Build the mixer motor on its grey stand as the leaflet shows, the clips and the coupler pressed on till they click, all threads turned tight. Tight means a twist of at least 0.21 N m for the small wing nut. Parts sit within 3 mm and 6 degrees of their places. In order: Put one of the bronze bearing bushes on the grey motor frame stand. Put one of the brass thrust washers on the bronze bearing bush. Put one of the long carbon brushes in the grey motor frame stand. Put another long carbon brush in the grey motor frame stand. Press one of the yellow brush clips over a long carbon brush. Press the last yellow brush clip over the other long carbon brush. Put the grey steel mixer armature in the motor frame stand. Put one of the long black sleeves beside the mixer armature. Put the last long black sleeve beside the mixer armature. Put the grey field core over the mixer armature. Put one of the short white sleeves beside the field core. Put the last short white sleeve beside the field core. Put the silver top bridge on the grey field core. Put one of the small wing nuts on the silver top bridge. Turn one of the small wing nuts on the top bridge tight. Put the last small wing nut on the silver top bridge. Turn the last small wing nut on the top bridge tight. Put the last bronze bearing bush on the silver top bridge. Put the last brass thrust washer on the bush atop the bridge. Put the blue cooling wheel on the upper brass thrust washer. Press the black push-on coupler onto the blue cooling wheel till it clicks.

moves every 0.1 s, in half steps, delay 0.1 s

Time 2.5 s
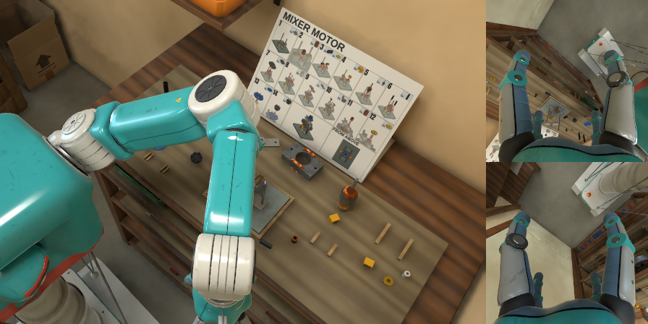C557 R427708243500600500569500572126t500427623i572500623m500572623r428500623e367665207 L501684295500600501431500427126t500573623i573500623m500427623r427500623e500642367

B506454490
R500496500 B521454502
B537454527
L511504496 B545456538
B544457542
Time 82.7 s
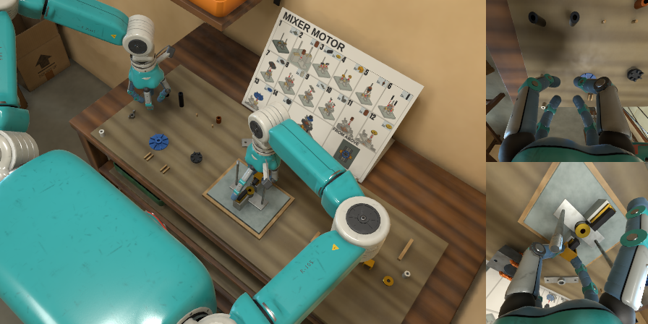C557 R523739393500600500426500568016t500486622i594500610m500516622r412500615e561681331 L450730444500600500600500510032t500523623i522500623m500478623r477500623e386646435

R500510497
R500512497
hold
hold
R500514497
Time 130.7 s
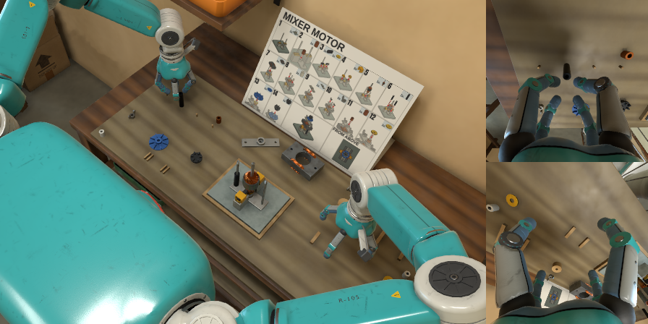C557 R569730349500600500429500571114t500436623i564500623m500564623r436500623e574639287 L465737459500600499599500510031t500522623i523500623m500478623r478500623e407643442

hold
hold
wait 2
L505510507
L511524512
L510534510
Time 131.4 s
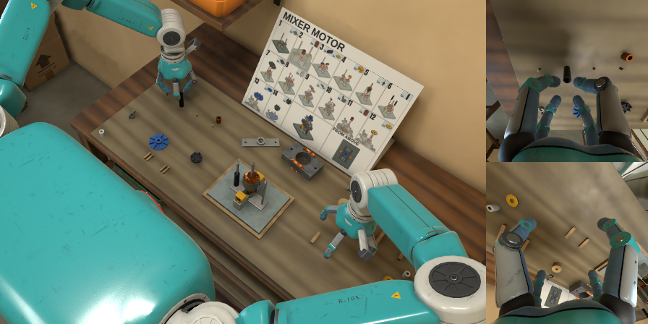C557 R569730349500600500429500571114t500436623i564500623m500564623r436500623e574639287 L466738460500600500600500510031t500522623i523500623m500478623r478500623e408644442

L506530505
L500518500
hold
L498498499
hold
Lt500497500i495500500m500504500r504500500
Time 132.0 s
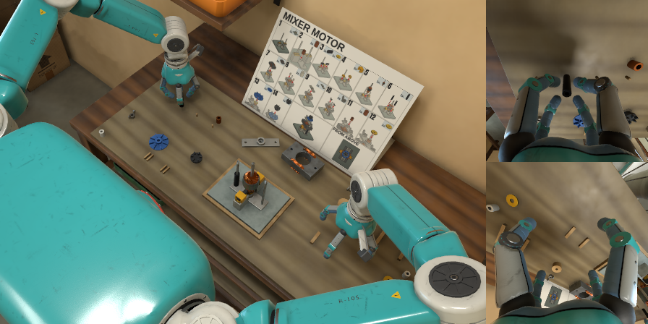C557 R569730349500600500429500571114t500436623i564500623m500564623r436500623e574639287 L468744461500600500600500510031t500522623i523500623m500478623r478500623e411649442

Lt500496500m500505500r505500500
Lt500496500i494500500m500505500r505500500
Lt500496501i494500500m500505500r505500500
Lt500496501i494500500m500505500r505500500
Lt500495500i494500500m500505500r505500500
Lt500494500i494500500m500505500r505500500
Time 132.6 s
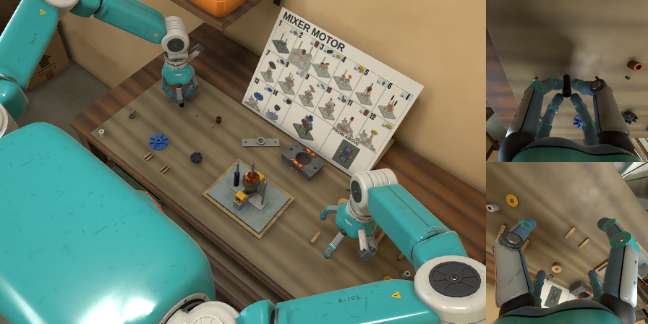C557 R569730349500600500429500571114t500436623i564500623m500564623r436500623e574639287 L468744461500600500600500510019t500517624i515500624m500484623r484500623e411649442

Lt500494500i494500500m500505500r506500500
Lt500494500i497500499m500506500r506500500
Lt500497498i494500497m500505498r505500498
Lt500492495i486500492m500512493r512500493
Lt500487491i479500487m500519487r519500487
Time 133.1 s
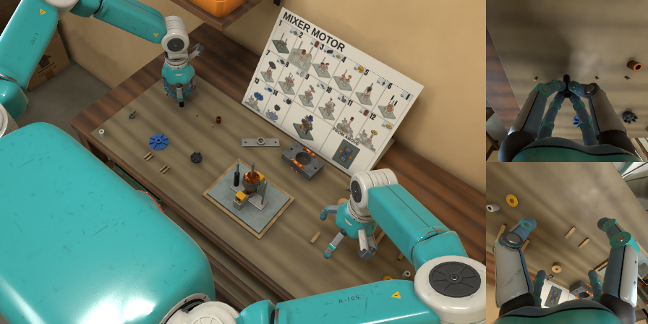C557 R569730349500600500429500571114t500436623i564500623m500564623r436500623e574639287 L468744461501600500600499510010t500512625i512500624m500488625r487500625e411649442

Lt500486491i479500486m500520487r521500486
Li480500487m500518488
Li482500489r521500487
hold
Lm500517489
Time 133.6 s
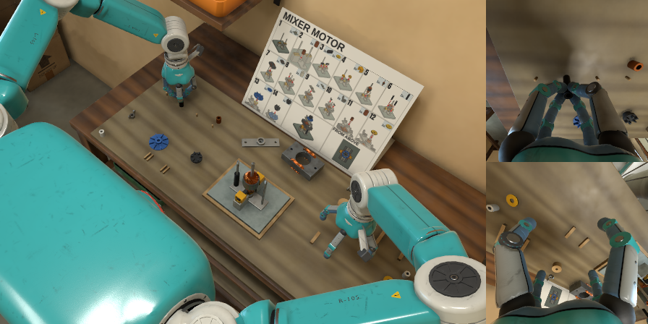C557 R569730349500600500429500571114t500436623i564500623m500564623r436500623e574639287 L468744461500600500600500510007t500511623i509500623m500490622r487500624e411649442

L498494499
L498480499
L498466499
L498472499
L501486496502502501500
